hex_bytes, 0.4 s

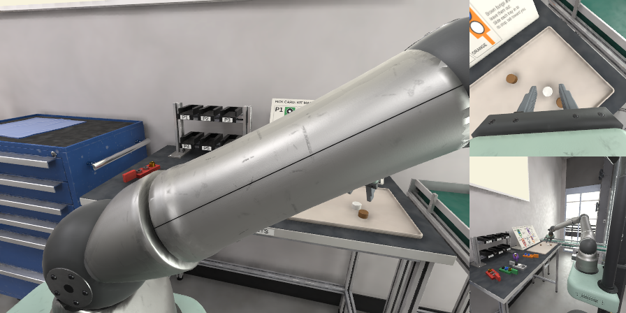R 355 329 610, 39 86 34, 65 0 -76, 44. Base. Camera 385, 0 35 94, 100 -1 0

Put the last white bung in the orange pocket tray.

76C7E492D80080080098B800800800
